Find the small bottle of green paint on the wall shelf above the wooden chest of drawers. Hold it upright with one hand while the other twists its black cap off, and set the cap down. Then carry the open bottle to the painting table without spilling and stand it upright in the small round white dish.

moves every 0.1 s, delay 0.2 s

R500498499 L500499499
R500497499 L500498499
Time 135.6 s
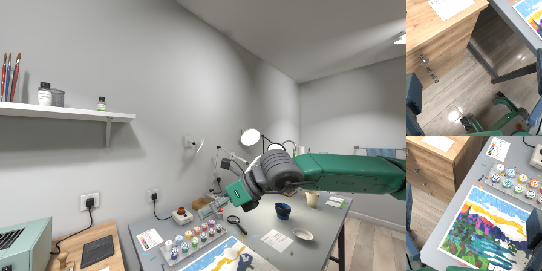C499 R505548350432560542556506582116e625523316 L401576303520566573592463509116e370493196 E471499

R500493499e499494501 L500494499e500495502
R500488498e499489501 L500489498e499491501
R500483498e499484501 L500483498e499486501
R500480498e499480501 L500480498e501480502
R500475499e499476501 L500475499e505473503
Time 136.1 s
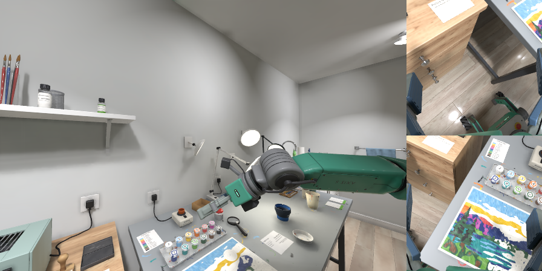C499 R505547350432560542556506582116e625523316 L401576303520566572592463509116e370492196 E471499

R500471499e498475500 L500471499e511467503
R500474499e498477500 L500474499e508471503
R500477498e499478501 L500477499e503477503
R499478498e499478501 L500479499e500480502
R499477498e499478501 L499478499e502478502
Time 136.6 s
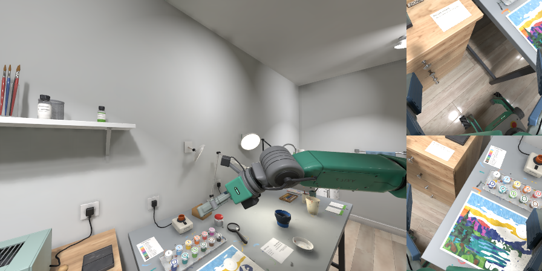C499 R505546351432560542556506582116e625523316 L401574303520566573592463509116e373490196 E471499

R500478498e499479501 L500478498e501479502
R500477499e499479501 L500477498e501478502
R500478499e499479501 L500478498e500479502
R500477499e499478501 L500478499e502477503
R500478498e499478500 L500479499e500479503
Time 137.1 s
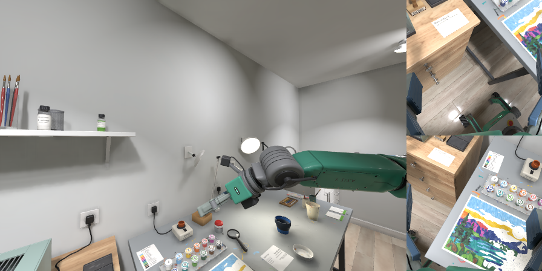C499 R505545351432560542556506582116e625523316 L401574303520566572592463509116e373490196 E471499

R500479498e499478501 L500479499e498481502
R500478498e499478501 L500478498e499480502
R499476498e499478501 L500477498e501478502
R500476499e499477501 L500477498e503477502
R500478499e499478501 L500479499e499480502
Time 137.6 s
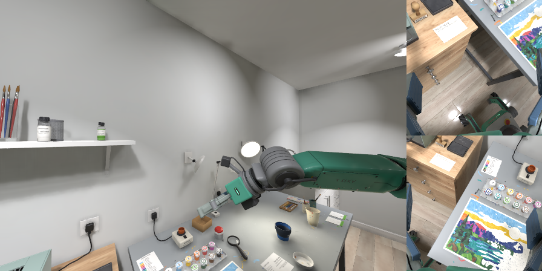C499 R505546350432560542556506582116e625523316 L401574303520566573592463509116e373491196 E471499

R500478498e499478501 L500478499e501479503
R499478498e499479501 L499478499e500479502
R500478498e499478501 L500478498e500479502
R500478498e499478501 L500478498e499480502
R500477498e499478501 L500478498e500479502
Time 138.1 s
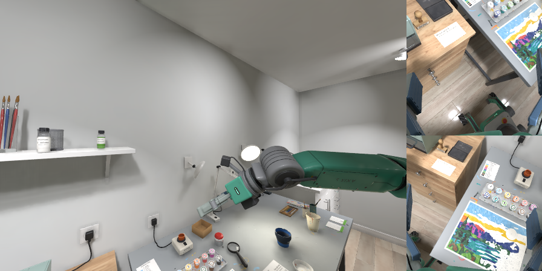C499 R505546350432560542556506582116e625523316 L401574303520566572592463509116e373490196 E471499

R500478499e499478501 L500479499e499480503
R500481499e499479501 L500482498e493486502
R500485498e499483502 L500486498e490492501
R499490498e499489502 L500491498e494495502
hold
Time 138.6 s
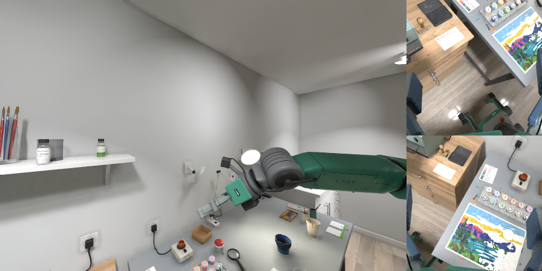C499 R505547350432560542556506582116e625523316 L401575303520566572592463509116e372492196 E471499

L500498499
hold
hold
hold
E504504
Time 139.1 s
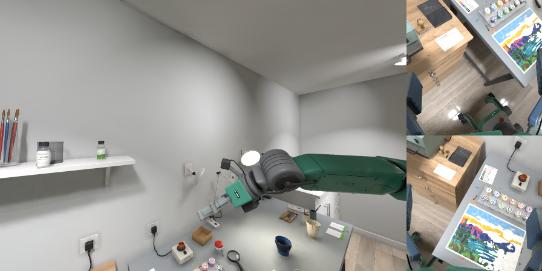C499 R505548350432560542556506582116e625523316 L401576303520566572592463509116e370492196 E471499

E520524
E547555
E574587
E592607
E592607
E574586
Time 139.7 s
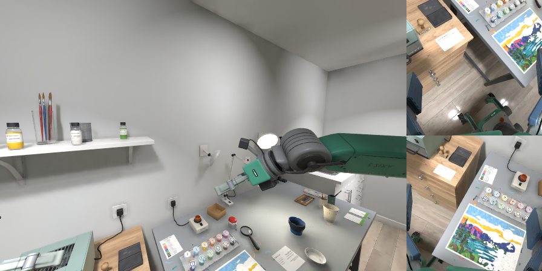C509 R523544348439560552568506573116e637519296 L414572316530566569593463495116e367488215 E479509

E546553
hold
hold
hold
hold
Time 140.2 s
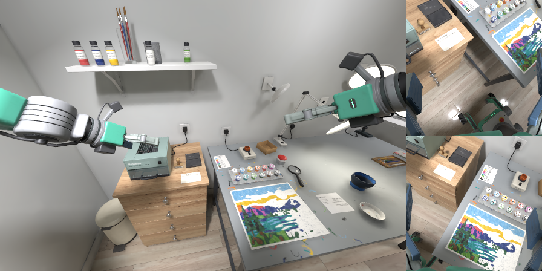C532 R564534333461560570589506545116e653509245 L450562342552566554585463463116e371479264 E500532

hold
hold
B502501502
B509508509
B520518518
B527526525
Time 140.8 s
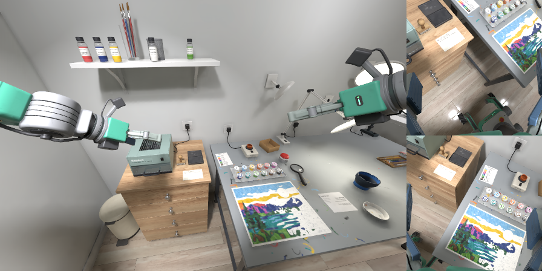C533 R565534333461560570590506544116e653509243 L451562343553566553585463462116e371479265 E500533

B527526524
B519518517
B511507508
B513500504
B524499504
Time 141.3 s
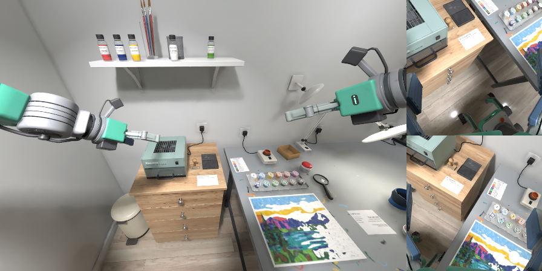C533 R564534333462561570590506544116e655507241 L450564342553566553584462463116e374479262 E500533

B538502506
B550505507
B559507509
B562509510
B562509510
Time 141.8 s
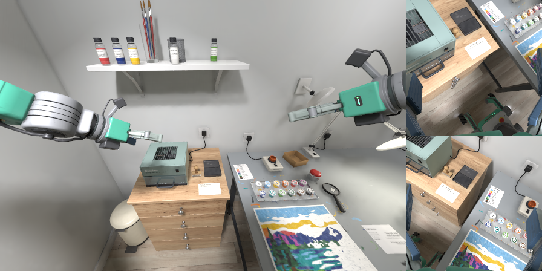C533 R565535333461560570590507544116e651510241 L451562343552566553585463462116e370479263 E500533

B558507509
B550504508
B538503506
B524501504
hold
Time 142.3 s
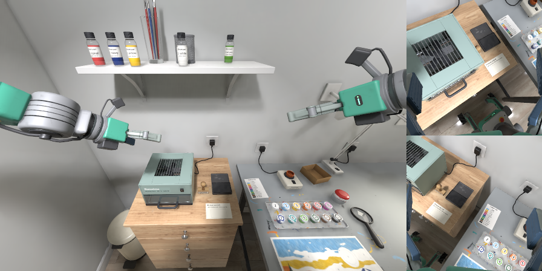C533 R565534332462560570590506544116e654509240 L451563342553566553585462462116e373479262 E500533

hold
hold
hold
hold
hold
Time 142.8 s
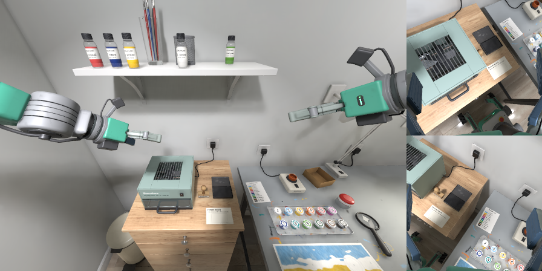C533 R565534332461559571590506544116e653509244 L451562342553566554585463462116e371479265 E500533

hold
hold
hold
hold
R498497500500500500460
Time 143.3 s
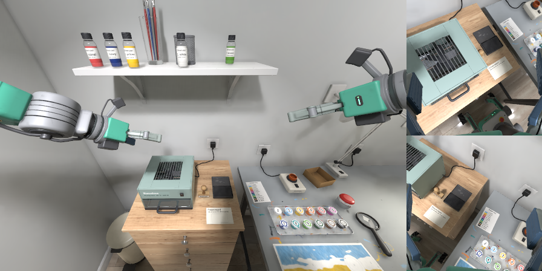C533 R565534333461560570590506544116e653509244 L451562343553566553585463462116e372479265 E500533

R492489502503502500460
R485479504506505501460
R476469507509507501460
R470461511511509501473
R467456513513510502500
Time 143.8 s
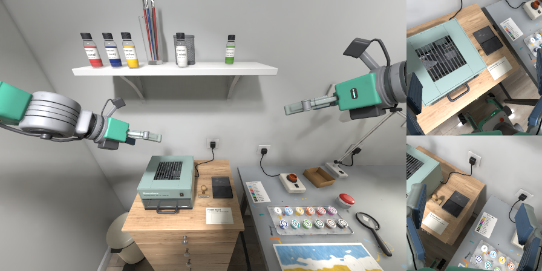C533 R561529334464556575592505540084e650505245 L451562343553566553585463462116e371479265 E500533

R466455512514510502500
R467456511514510502500
R468456513514511502500
R469458516514511502500
R470460521514510502500
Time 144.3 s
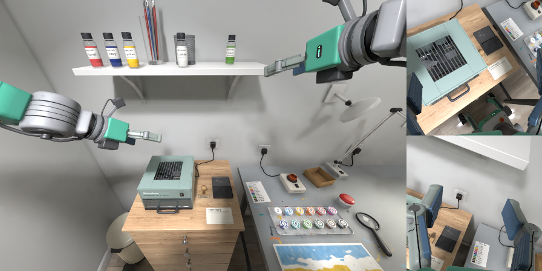C533 R545507342478536591597500523070e634484254 L451562343553566553585463462116e372479265 E500533

R474468529511508502500
R479475538507506501500
R486486546504503500500
R492494551
R497499552
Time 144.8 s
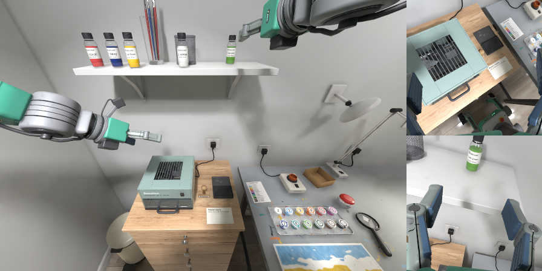C533 R531490357492518598600500508070e613471264 L451562343553566553585463462116e372479265 E500533

R499501552
R499502551
R499502548
R499501538
R501500526
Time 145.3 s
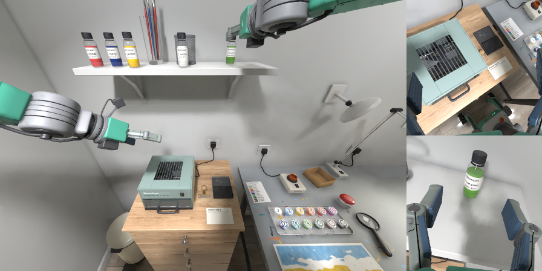C533 R528490385492518598600500508070e601475278 L451562342553566553585463462116e372479264 E500533

R502499513
hold
R503499498
hold
hold
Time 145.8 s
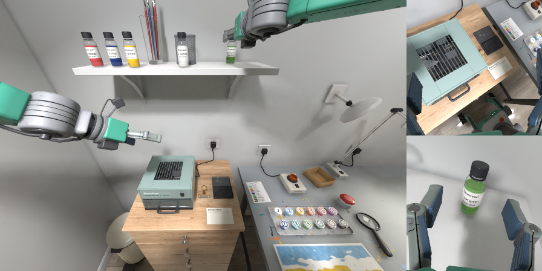C533 R527491395492517598600500508070e596478285 L451562342553566553585463462116e372479264 E500533

hold
R503498498
hold
hold
hold
hold
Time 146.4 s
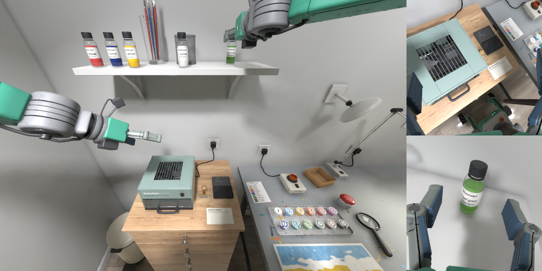C533 R528491395492517598600500509070e596478284 L451562342553566553585463462116e372479264 E500533

R502505506500500500486
R501511513
R500516520
R500516523
R500513521500500501500
R500508518
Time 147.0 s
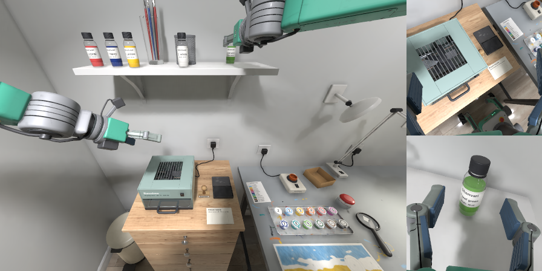C533 R528495400492518598600500508057e594481288 L451562342553566553585463462116e372479264 E500533

R500503516
R500502516
R500502516
R500502514
R501500508
